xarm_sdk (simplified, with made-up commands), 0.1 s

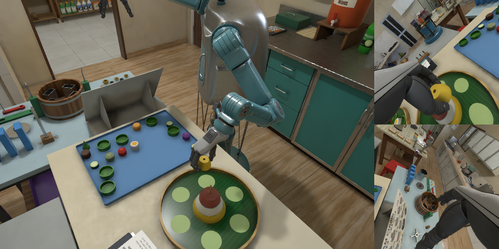R 504 35 479, 0 0 -100, 100 0 0, 96, tips 15 -12 123, 21 106 124, 4 106 125. L 173 595 172, 1 1 -100, -81 -58 -1, 41, tips 14 -16 124, 21 -72 125, 4 -71 125. Base. Camera 240 1146 813, -2 -76 -65, -100 3 0
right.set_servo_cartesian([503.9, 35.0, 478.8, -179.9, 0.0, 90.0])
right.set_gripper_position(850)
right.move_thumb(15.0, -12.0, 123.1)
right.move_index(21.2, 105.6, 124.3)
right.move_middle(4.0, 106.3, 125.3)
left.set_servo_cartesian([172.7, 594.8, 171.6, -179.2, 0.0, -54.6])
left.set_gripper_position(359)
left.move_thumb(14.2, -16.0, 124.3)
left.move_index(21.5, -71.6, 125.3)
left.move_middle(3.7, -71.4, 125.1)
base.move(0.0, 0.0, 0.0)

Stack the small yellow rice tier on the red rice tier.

right.set_servo_cartesian([503.9, 35.1, 478.8, -179.9, 0.0, 90.0])
left.set_servo_cartesian([161.3, 642.2, 170.4, -179.3, -0.1, -45.9])
left.set_gripper_position(226)
left.move_thumb(15.3, -27.3, 122.9)
left.move_index(21.0, -64.5, 124.0)
left.move_middle(3.8, -68.9, 124.8)
